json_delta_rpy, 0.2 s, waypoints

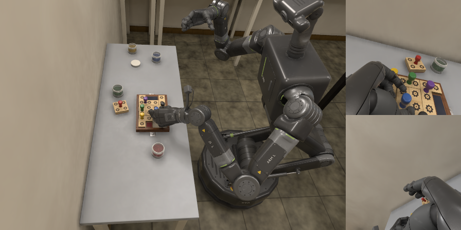R 427 -174 299, 6 100 -5, 100 -6 3, 96, tips 15 -12 123, 21 106 124, 4 106 125, -13 107 122, -28 104 102. L 581 96 51, 32 -72 -62, -91 -41 1, 17, tips 15 -24 124, 15 -69 126, 7 -44 70, -10 -40 63, -22 -40 57. Camera 586 764 851, -7 -63 -78, -100 -1 10

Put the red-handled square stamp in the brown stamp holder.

{"right": {"position": {"x": -0.1, "y": 0.3, "z": 0.1}, "rotation": {"roll": 0.0, "pitch": -0.1, "yaw": 0.0}}, "left": {"position": {"x": 2.2, "y": 5.9, "z": 20.9}, "rotation": {"roll": 0.0, "pitch": -0.1, "yaw": -0.5}, "grip": 0.22, "thumb": {"thumb_x": 0.0, "thumb_y": 4.0, "thumb_z": 0.0}, "index": {"index_x": 0.0, "index_y": -4.0, "index_z": 0.0}, "middle": {"middle_x": -0.7, "middle_y": 0.3, "middle_z": 1.2}, "ring": {"ring_x": 0.0, "ring_y": 0.0, "ring_z": 2.0}, "little": {"little_x": 0.2, "little_y": 0.2, "little_z": 1.2}}}
